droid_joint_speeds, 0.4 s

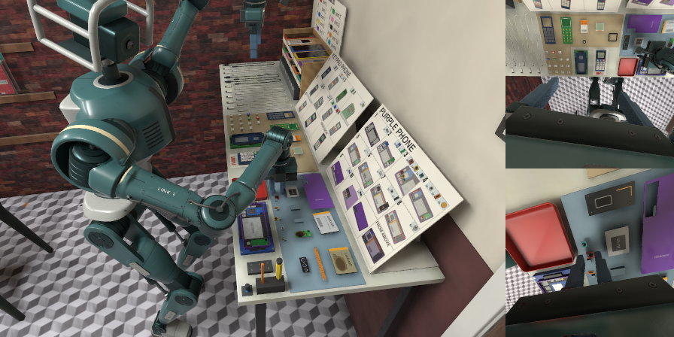R joints 67 10 -71 82 -115 101 144, 472 -3 32, -1 -1 -100, 98 21 -1, 20. L joints 155 45 -123 93 -47 106 -139, 381 263 401, 0 0 -100, 0 -100 0, 110. Torso joints 385. Base. Camera 488 -760 776, -9 75 -65, 99 11 -2

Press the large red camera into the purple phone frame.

[-0.01, 0.00, -0.01, -0.02, -0.01, -0.02, -0.01, 0.82, 0.00, 0.00, 0.00, 0.00, 0.00, 0.00, 0.00, 0.00, 0.000, 0.000, 0.000, 0.000]
